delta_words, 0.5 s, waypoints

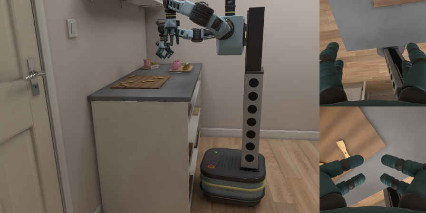R 30 215 2047, 1 100 1, 76 -1 65, 24, tips 19 -21 109, 19 20 109, -19 21 109, -19 -21 109. L 66 77 1609, 0 100 0, 32 0 95, 112, tips 19 66 131, 19 -66 131, -19 -66 131, -19 66 131. Base. Camera 1171, -1 27 96, 100 4 0

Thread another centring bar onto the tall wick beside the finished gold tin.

R tipaway 0 close 1t500500500i500500500m500500500r500500500 L right 0 tipaway 0 B502476579
